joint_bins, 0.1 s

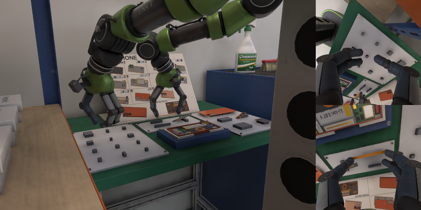R joints -45 16 60 -25 -106 -37, 410 37 64, 5 2 -100, 13 99 2, 69, tips 0 -43 145, 12 46 146, -12 39 146. L joints 16 -32 109 -14 -39 -159, 297 301 85, 0 0 -100, 87 49 0, 22, tips 0 20 130, 12 -19 131, -12 -19 131. Torso joints 824. Base. Camera -282 428 271, 87 -44 -23, -46 -89 -2

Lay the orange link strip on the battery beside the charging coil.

124 118 141 129 123 130 133 128 128 128 128 129 128 128 129 128 128 128 128 128 128 128 45 128 128 128 128 128 128 128 128 128 128 128 128 128
